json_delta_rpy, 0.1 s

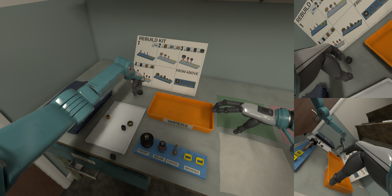R 574 -132 139, 12 56 -82, 18 80 57, 96, tips 15 -12 123, 21 106 124, 4 106 125. L 723 296 64, 0 0 -100, -100 -8 1, 63, tips 15 -7 125, 22 -85 125, 4 -86 126. Base. Head 20 41. Camera 157 29 545, 71 26 -66, 34 -94 0

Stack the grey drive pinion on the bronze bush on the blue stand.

{"base": {"forward": 5.0, "left": 0.0, "turn_left": 0.0}}
